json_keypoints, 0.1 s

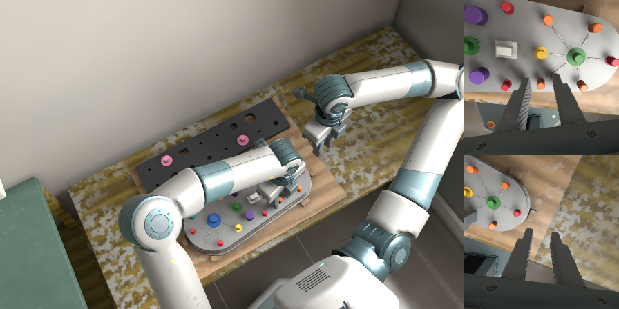R 350 -356 150, 0 0 -100, 0 -100 0, 28. L 347 -193 73, 0 0 -100, 0 -100 0, 34. Base. Camera 37 157 1292, 37 -26 -89, -69 -72 -8
{"right": {"points": [350.5, -355.8, 270.2, 350.3, -332.1, 150.1, 350.2, -380.5, 150.3]}, "left": {"points": [347.4, -193.1, 192.8, 347.4, -219.8, 72.7, 347.6, -165.5, 72.8]}, "base": [0.0, 0.0, 0.000]}

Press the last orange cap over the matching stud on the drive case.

{"left": {"points": [346.9, -192.0, 216.8, 346.9, -218.9, 96.8, 347.1, -164.6, 96.9]}}
